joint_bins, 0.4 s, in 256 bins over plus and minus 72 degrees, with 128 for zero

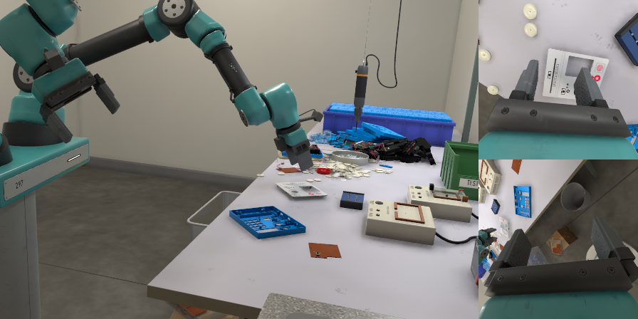R joints 11 4 138 56 -11 149, 419 -360 239, 65 -3 -76, -56 -69 -46, 94. L joints -9 61 84 -69 35 -91, 819 142 76, 39 18 -90, 42 -91 0, 56. Camera 787 -1187 384, -11 97 -23, 99 12 6

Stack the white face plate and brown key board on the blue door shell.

128 128 128 128 128 128 255 131 135 122 125 126 130 153
